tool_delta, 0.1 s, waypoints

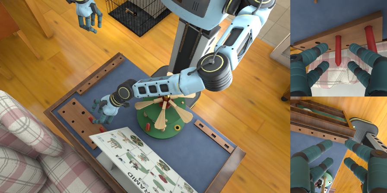R -213 643 654, 11 99 -5, 44 0 90, 19, tips 19 -17 131, 19 18 131, -19 17 131, -19 -18 131. L -186 797 290, -64 74 -20, 30 0 -96, 34, tips 18 25 131, 19 -25 131, -19 -25 131, -19 25 131. Base. Camera 884, 2 90 44, 100 -3 0

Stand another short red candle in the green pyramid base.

R499500500500500500501t500499500i500500500m500500500r500500500 L500499521501501501488t500493500i500506500m500505500r500493500 B500500500
